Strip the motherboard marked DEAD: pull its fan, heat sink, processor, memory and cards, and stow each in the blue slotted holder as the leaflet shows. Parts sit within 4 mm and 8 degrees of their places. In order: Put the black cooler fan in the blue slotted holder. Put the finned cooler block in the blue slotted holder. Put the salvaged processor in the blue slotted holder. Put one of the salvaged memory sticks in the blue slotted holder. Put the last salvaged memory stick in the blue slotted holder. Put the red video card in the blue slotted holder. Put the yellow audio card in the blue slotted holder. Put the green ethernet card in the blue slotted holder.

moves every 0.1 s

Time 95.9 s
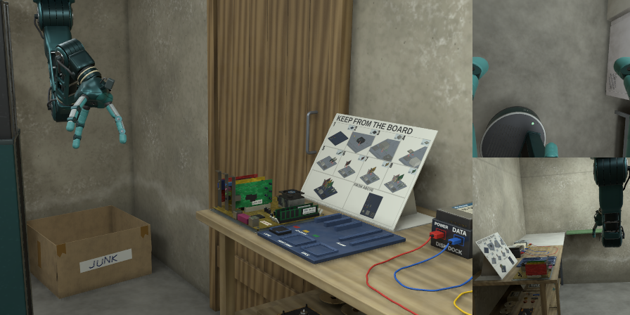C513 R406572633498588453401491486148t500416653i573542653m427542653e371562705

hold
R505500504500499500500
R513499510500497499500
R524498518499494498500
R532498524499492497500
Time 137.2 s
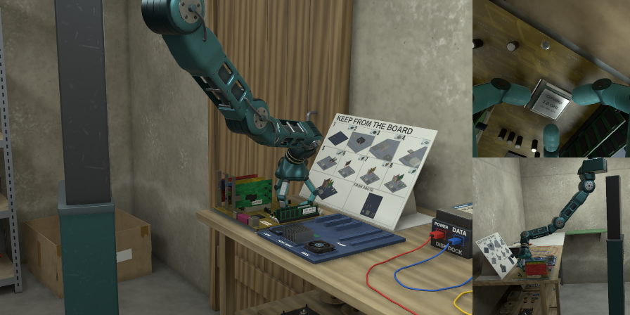C513 R542634677500600500553500415049t500467637i528516637m472516637e509557616

hold
hold
Rt500502500i498499500m502499500
Rt500505500i495497500m504498500
R500500500
Ri495497500m505497500
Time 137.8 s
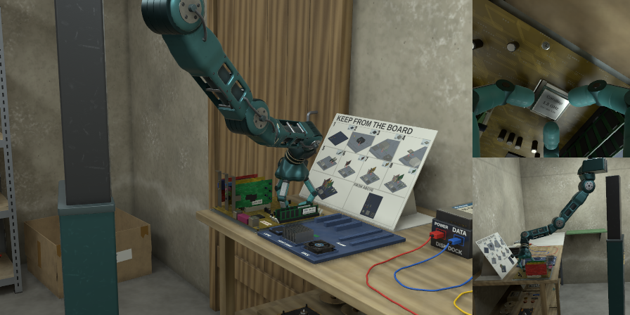C513 R542634677500600500553500415040t500472637i524514637m475514637e509557616

Rt500505500i495497500m505497500
Rt500505500i499500500m501500500
Ri500500499
Rt500503500
Rt500498500i497499499m502499499
Rt500500499i494497498m505497498
hold
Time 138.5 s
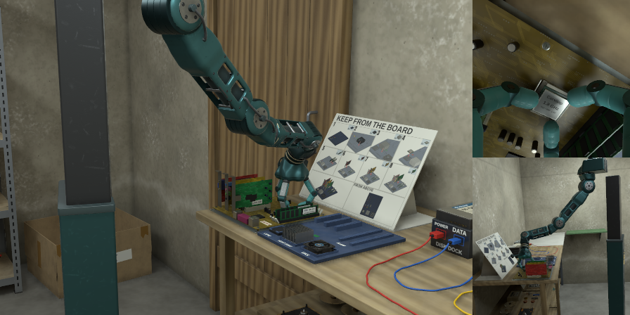C513 R542634677500600500553500415037t500476636i524514637m476514637e509557616

R500498500t500502498i494497497m506497497
R500496500i493496497
R500492500t500502499i493496496m507496496
R500489499i492495496m508496496
R500483500i492495495m508495495
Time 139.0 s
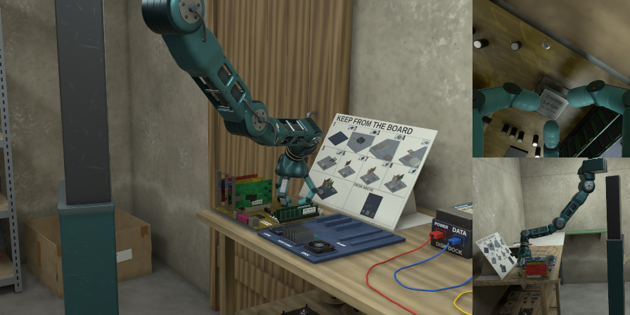C513 R542631677500600500553500415035t500478635i524514637m476514637e508558615

R499477498
R497475488
R494479473
R490489459
R488498450
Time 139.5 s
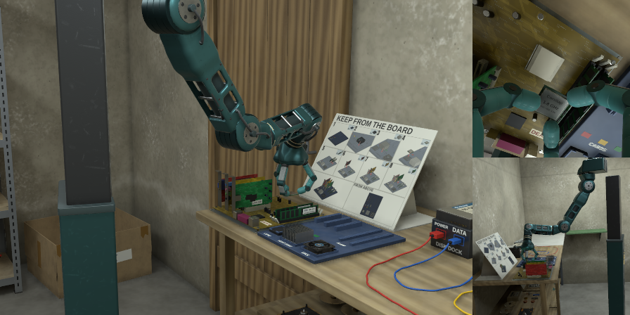C513 R540621667501600501553500415035t500478635i524514637m476514637e502566606

R488503447
R488505447
R487508447
R487510447
R489510451
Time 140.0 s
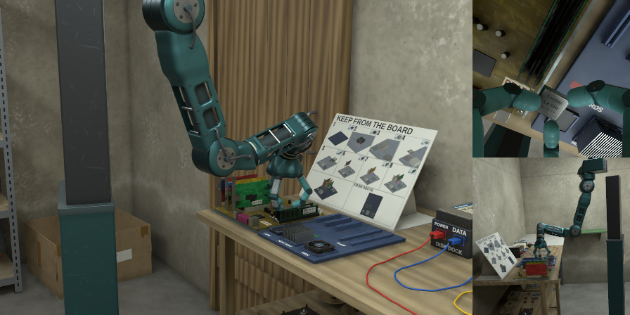C513 R534624639501600501553501415035t500478635i524514637m476514637e489576587

R490511457
R493515472
R497518487
R500513497
R500506500
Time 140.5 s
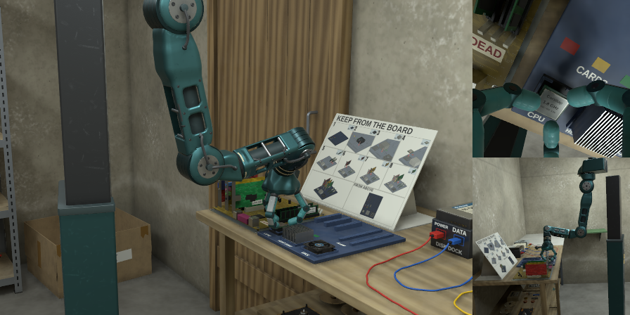C513 R531631626500600501553500415035t500478635i524514637m476514637e482578580

R500501500
hold
hold
hold
hold
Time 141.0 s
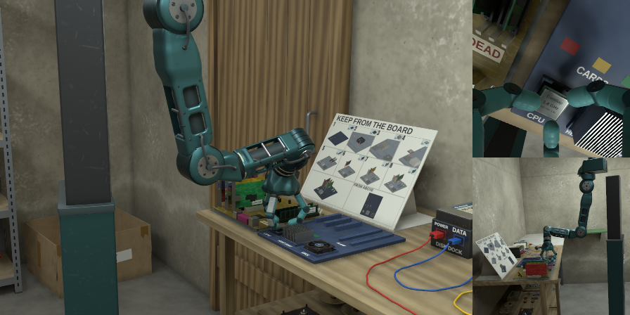C513 R531631626500600500553500415035t500478635i524514637m476514637e482578580

R500502500
R500504500
R500505500500501500500
R500504500
hold
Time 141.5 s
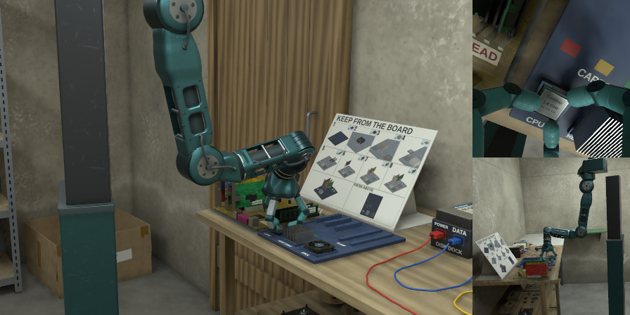C513 R531633626500600500552500415035t500478635i524514637m476514637e482578580

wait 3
Rt500499500i493496496m507496496
Rt500495501i497499498m503498498
Rt500491502i502501499m498501499
Rt500490502i504502500m496502500
Ri505503500m495503500
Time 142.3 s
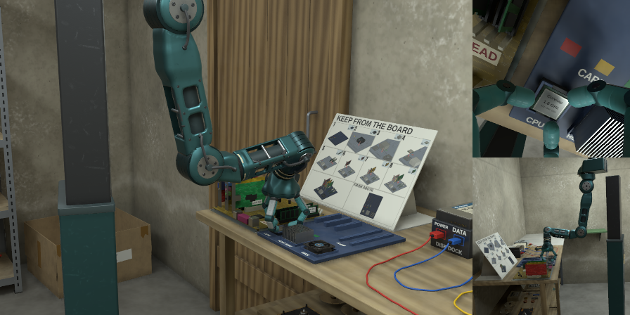C513 R531633626500600500552500415042t500470636i525515637m475515637e482578580

Ri503502500m497502500
R500496500
R500489500
R500479501
R501471502502502500500
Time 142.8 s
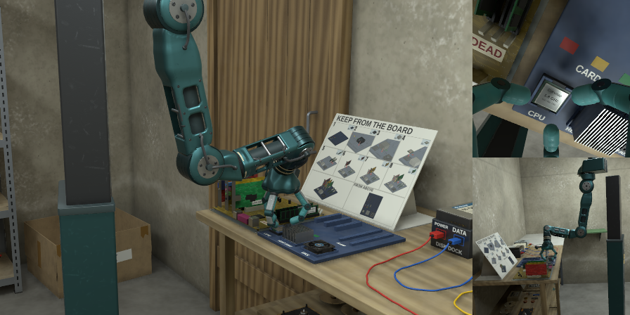C513 R531628626500600500552500415049t500467637i528516637m472516637e482578580

R502473504505506499500
R503482508509510498500
R503489511512512498500
R503491511513513498500
R504491511513514497500
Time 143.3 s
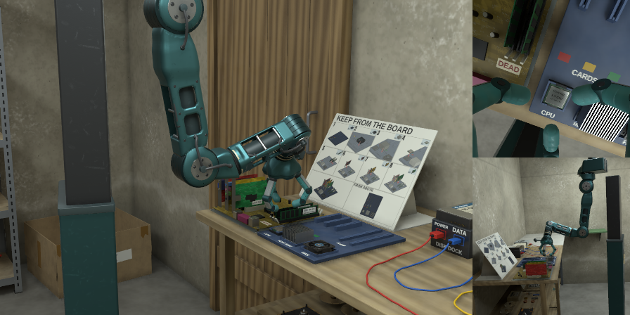C513 R532618631505598517536514408049t500467637i528516637m472516637e478579577

R504492512513514497500
R503492512513514497500
R503491512513514497500
R504491512513514497500
R504492512513513497500
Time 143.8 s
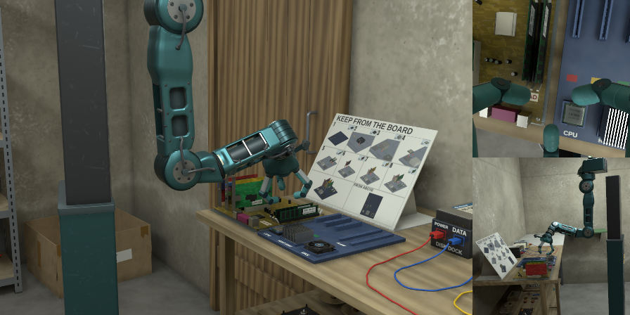C513 R535613638516592537513535407049t500467637i528516637m472516637e469579573

R503493512513513497500
R503492512513514496500
R503491512513514496500
R503491512513514497500
R503492512513514497500
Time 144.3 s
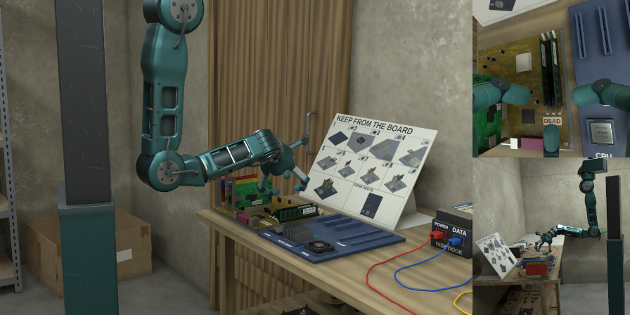C513 R537609645532580551493556417049t500467637i528516637m472516637e460579568

R503492513514513497500
R504492512513513497500
R504493511512512497500
R503494510510510497500
R502495507507508498500
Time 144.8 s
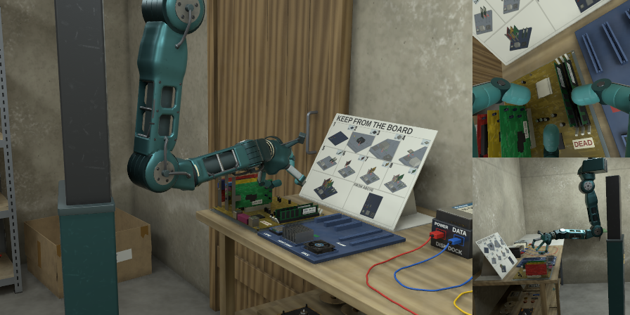C513 R539604651548566558479573435049t500467637i528516637m472516637e458578563

R501497504504506499500
hold
hold
hold
Rt500498502i502501502m498501502
Rt500488510i511506510m489506510
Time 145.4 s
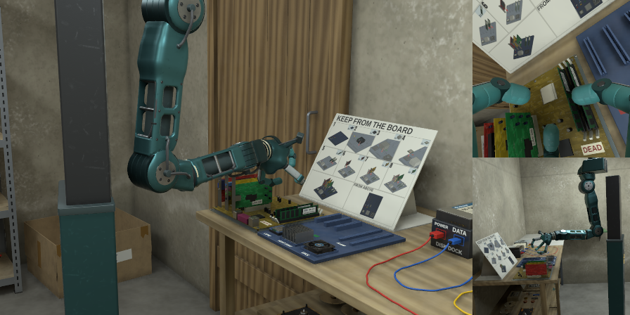C513 R539604652551563558477575439051t500466638i529517638m471517638e458578563

Rt500471516i527516516m473516516
Rt500461513i536521513m464521513
Rt500466506i533519506m468519506
Rt500476500i520512500m480512500
hold
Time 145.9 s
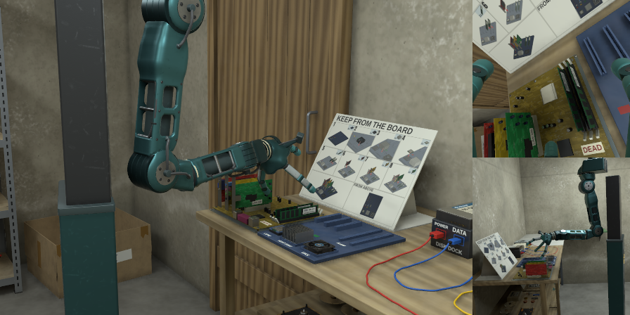C513 R539604652551563558477575439144t500421654i571541653m430541653e458578563

hold
hold
R500501502498499502500t500505500i499499500m502499500
R501503502496499504500t500513500i494496500m507496500
R503504502494500505500i490494500m510494500
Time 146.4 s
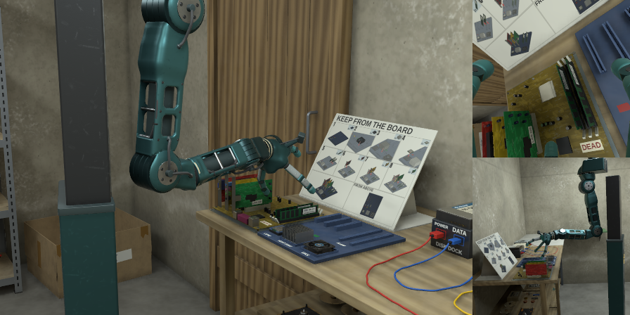C513 R540605653549567556474572436139t500425653i568540653m432539653e459578564

R504505502493500506500t500509500i491495500m510494500
R503505502493500507500t500505499i491495499m509495499
R503505501493501507500t500504500i491495500m509495500
R503505502493500506500t500504500i491495500m510494500
R503505502493500506500t500506500i490494500m511494500
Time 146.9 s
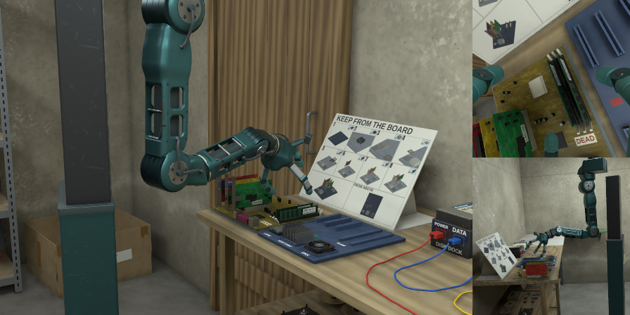C513 R541608654540579546467560427110t500434653i554531653m447531653e464579568

R503505502493500506500t500507500i490494500m510494500
R503505502493500506500t500508500i490494500m510494500
R503505502493500507500t500508500i490494500m510494500
R503505502493500507500t500508500i490494500m510494500
R503505502493500506500t500508500i490494500m510494500
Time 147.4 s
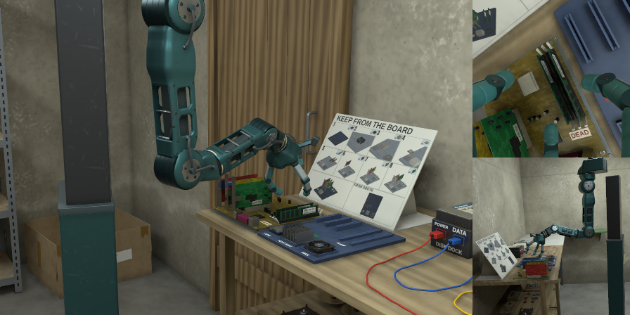C513 R542611654530589535460545420079t500446653i539523653m462522653e470579574

R503505502493500506500t500508500i489494500m510494500
R503504502493500506500t500511500i489494500m511494500
R503505502493500506500t500512500i489494500m511494500
R503505502493500507500t500512500i489494500m511494500
R503505502493500507500t500513500i489494500m511494500
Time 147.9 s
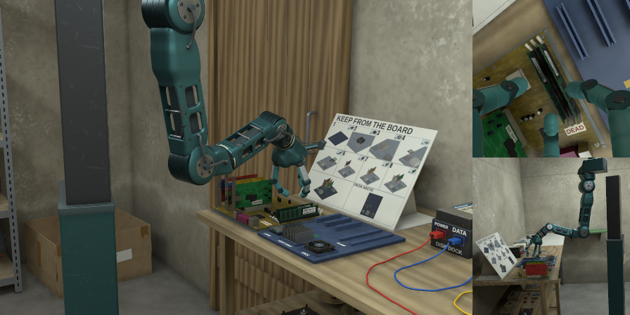C513 R544614655521595524456531416048t500461653i525514653m476514653e477579581

R503505502493500506500t500513500i489494500m510494500
R503505502493500506500t500513500i495497500m505497500
R503505503493500506500t500513500i495497500m504498500
R503505502493500506500t500502499i496498498m504498498
R503505502493500506500t500504498i492495497m508495497
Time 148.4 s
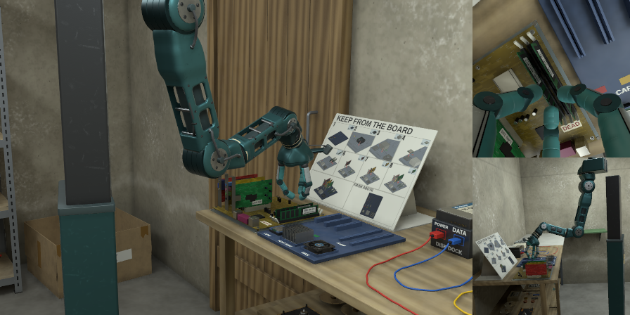C513 R545616656510599511454515413020t500479653i515509653m485509653e485577589

R503505502493500506500t500505500i499500500m501500500
R502508502493500506500t500504499i498499499m502499499
R502512502494500506500t500506498i495497497m504498497
R501516501t500501501i502501501m498501501
R501518500499500501500
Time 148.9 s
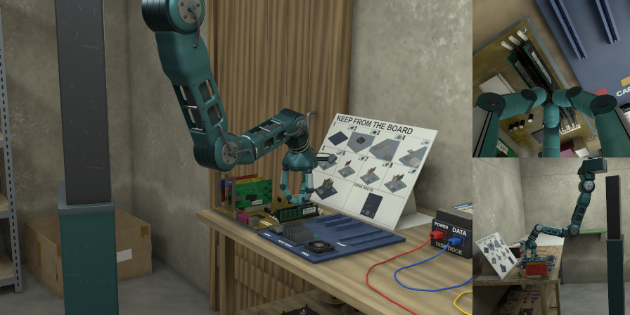C513 R546623656500600500453500412010t500484652i510506651m489506651e491574595

R500517500t500499502
R500512500
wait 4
Rm498501501
R500501501
hold
hold
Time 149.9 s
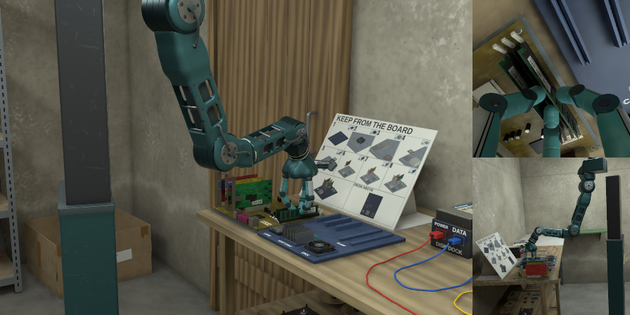C513 R546627656500600501453501412015t500483653i514508653m487508652e491574594

Rt500504500i497498500m501499501
R499501501t500506499i495497500m504498500
Rt500506500
Rt500506500i495497500m505497500
Rt500505500i499500499m505497500
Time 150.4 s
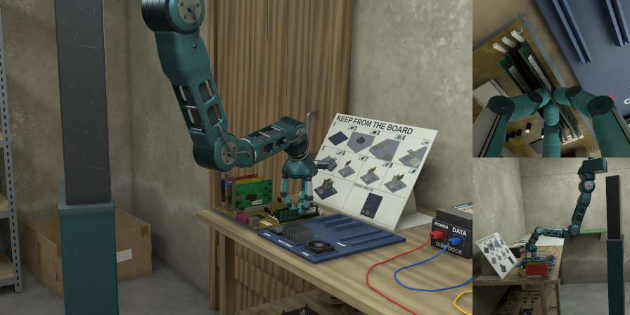C513 R546627657500600501453501412005t500490653i511506654m491505653e490574594

Rt500500499m505497500
Rt500503499i496497498m502499499
Rt500513493i482490490m514492490
Rt500523487i471483479m526485479
Rt500528480i464479468m533481469
Rt500526481i465480469m532482470
R500496500i465480469m531482471
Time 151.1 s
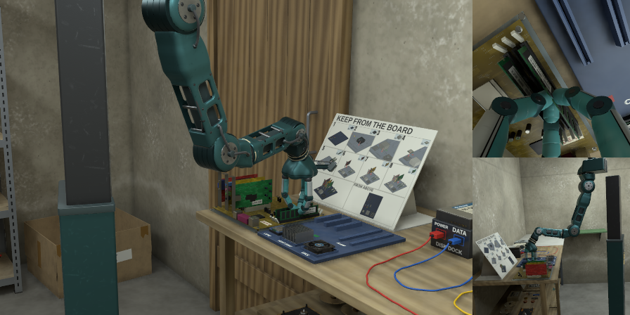C513 R546628657500600500453500412000t500494652i509505653m494503652e490574594

R500493500t500525482
R500490501
R499488500
R499486499
R502483498
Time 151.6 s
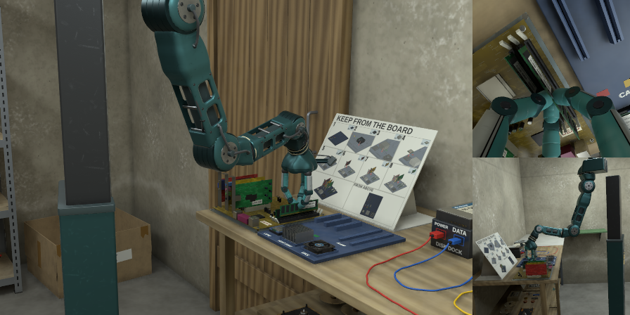C513 R545623657500600501453501412000t500494651i509505653m494503652e491574595

R510484490
R519487480
R528493469
R534498462
R536501459
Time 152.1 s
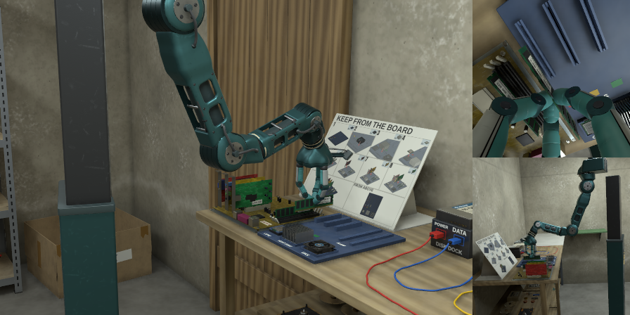C513 R557617645500600501453501412000t500494651i509505653m494503652e495573592

R536501460
R536501460
R536501460
R535501460499500500500
R535501461
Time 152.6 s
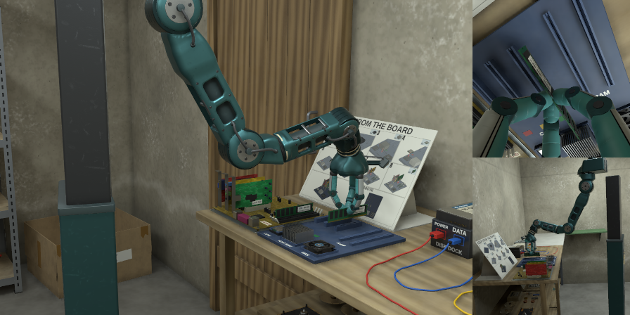C513 R576618623500600500453500412000t500494651i509505653m494503652e506570586

R532504465
R526508471
R515514483
R505517494
R500512499
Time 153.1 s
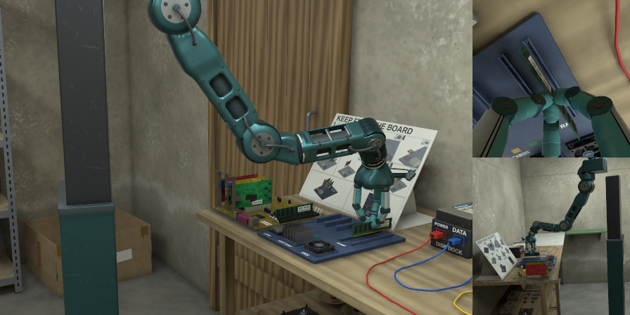C513 R587623611499600500453500412000t500494651i509505653m494503652e514566582

hold
hold
R500500500
hold
R500501501500500499500
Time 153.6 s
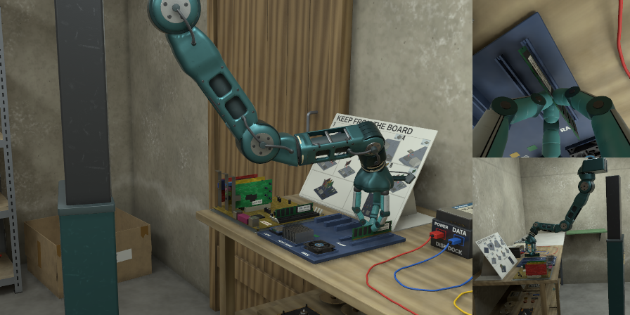C513 R587625611500600500453500412000t500494651i509505653m494503652e514566582

R500501501
R499501500499500498500
R500502499
R500503500499500499500
R500505500
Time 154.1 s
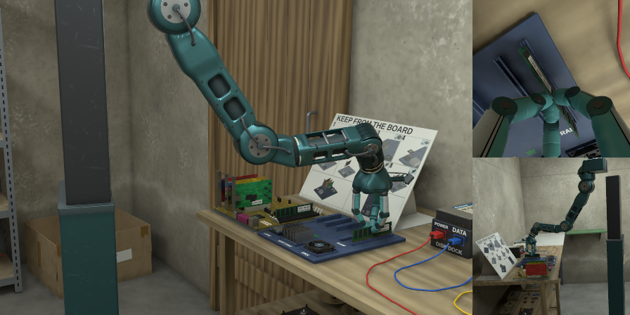C513 R587626611502600499453500412000t500494651i509505653m494503652e513567583

R500506500
R500506500
R500504500
hold
hold
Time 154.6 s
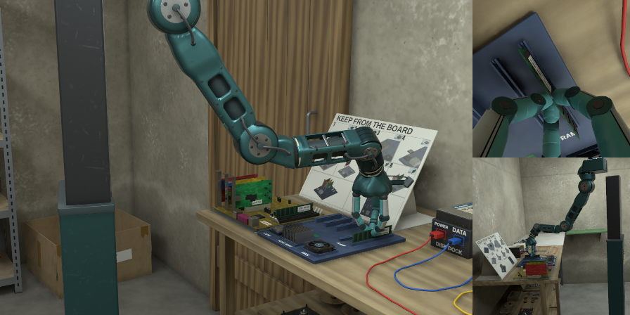C513 R587628611503600499453500412000t500494651i509505653m494503652e513567583

Rt500514492i480489487m517490488
Rt500501500i499500500m501500500
Rt500499500i501500500m499500500
Rt500499500i501500500m499501500
Rt500498499i501500499m499501499
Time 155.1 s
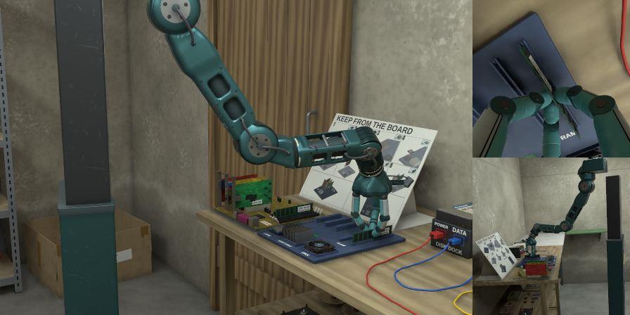C513 R587628611503600499453500412003t500492652i512507653m493504652e513567583

Rt500498499i501501499m498501499
Rt500493500i504502499m495503500
Rt500491500i504502499m494504500
Rt500494501m495503501
Ri500500501
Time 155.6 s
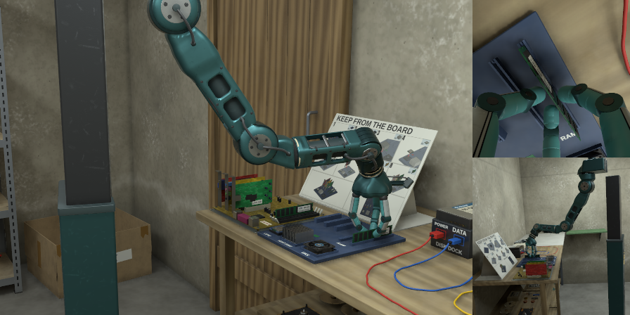C513 R587628611502600499453500412017t500483652i516509652m487508652e513567583

R500495501i499499501
R500488501t500501500
R499480501500499499500
R496472503501498498500
R489474508502495496500
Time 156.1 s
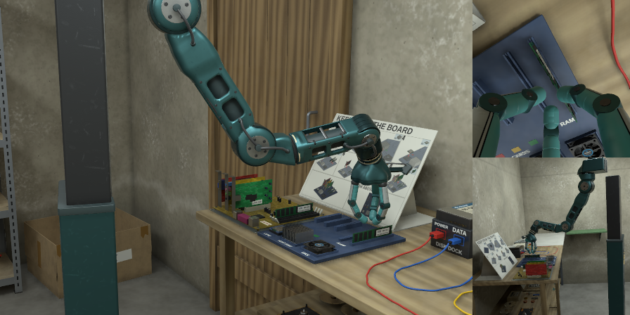C513 R587620612504600499454501411016t500484652i514508653m486508652e512568583

R481484515503490492500
R476493520504487489500
R474495522504486488500
R473495522505486488500
R474496521505486489500
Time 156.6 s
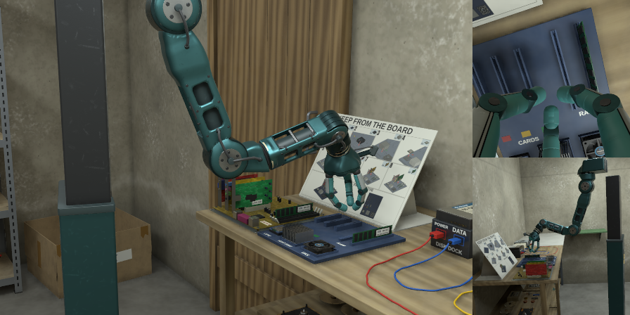C513 R573614623524596511479516404016t500484652i514508653m486508652e496575581

R474496521505486489500
R475496522505486488500
R474496522505486488500
R474496521505486488500
R475496521505486488500
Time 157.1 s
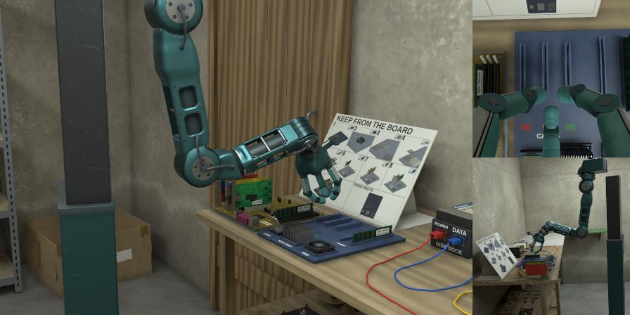C513 R560611635540587527509526404016t500484652i514508653m486508652e480579578

R475495521504486489500
R475495521504486489500
R475496521505486488500
R474497521505486488500
R474496521505486488500
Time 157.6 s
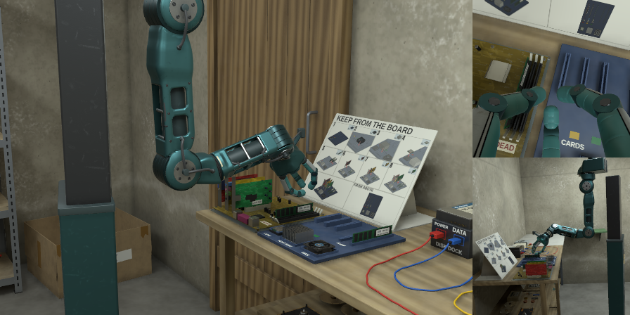C513 R547609647549575545539528412016t500484652i514508653m486508652e469579573

R476496520505486489500
R479496519504487490500
R482497516504489491500
R486498512503492493500
R491499507502495496500
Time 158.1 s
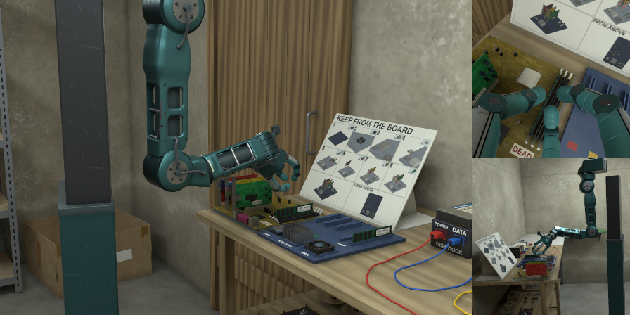C513 R537607655550563560560525424016t500484652i514508653m486508652e465579570

hold
hold
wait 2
R500500500
R501502501498500500500
R503506502496501500500
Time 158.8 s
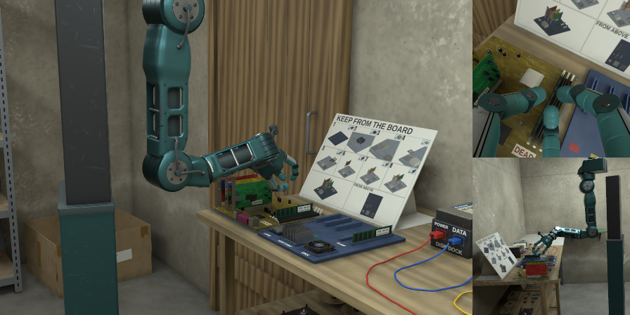C513 R536607656549563560561524424016t500484652i514508653m486508652e465579570

R505510504493502500500
R507514506490503500500
R509517507488504500500
R510520507486505500500
R509521507487504500500
